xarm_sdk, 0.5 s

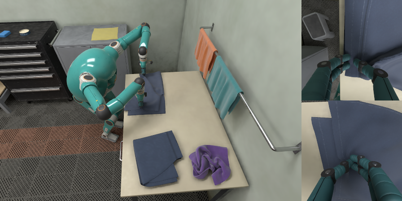R 463 -165 823, -2 4 -100, -38 93 4, 0, tips 0 -4 146, 12 4 147, -12 4 147. L 360 199 822, 0 0 -100, 38 -93 0, 6, tips 0 12 145, 12 -11 146, -12 -11 147. Base. Camera 791 -949 1802, -20 64 -74, 95 30 0
right.set_servo_cartesian([463.3, -165.2, 822.8, 177.8, -0.1, -157.9])
right.set_gripper_position(0)
right.move_thumb(0.0, -4.4, 146.1)
right.move_index(11.5, 3.7, 147.0)
right.move_middle(-11.5, 4.2, 146.9)
left.set_servo_cartesian([360.2, 199.0, 821.8, 179.8, -0.2, 22.1])
left.set_gripper_position(39)
left.move_thumb(0.0, 12.1, 145.2)
left.move_index(11.5, -10.9, 146.3)
left.move_middle(-11.5, -10.9, 146.5)
base.move(0.0, 0.0, 0.0)

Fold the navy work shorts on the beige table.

right.set_servo_cartesian([465.2, -166.7, 827.0, 177.8, -0.1, -157.9])
right.move_thumb(0.0, 18.7, 131.5)
right.move_index(11.5, -15.2, 136.8)
right.move_middle(-11.5, -15.3, 136.5)
left.set_servo_cartesian([360.4, 198.8, 820.2, 179.9, -0.1, 22.0])
left.set_gripper_position(60)
left.move_thumb(0.0, 14.1, 146.8)
left.move_index(11.5, -11.7, 146.7)
left.move_middle(-11.5, -11.7, 147.4)
base.move(0.0, -0.1, 0.0)
